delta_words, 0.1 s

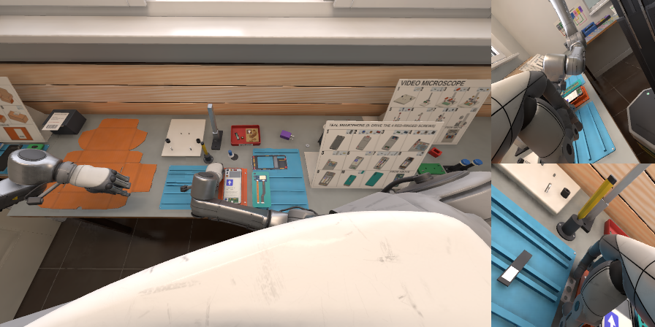R -126 743 341, 9 100 1, 3 -2 100, 25, tips 15 22 122, 17 79 123, 7 47 80, -11 44 71. L -405 583 219, 31 95 0, -95 31 1, 0, tips 23 -48 87, 19 -51 134, 6 -47 80, -11 -44 71. Base. Head -18 60. Camera 744, 0 87 50, 100 0 0

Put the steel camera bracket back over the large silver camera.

R down 3 close 1t500502500i500499500m500499500r500500501 L right 0t500500500i500499500m500500500r500500500 B500500500 E501500
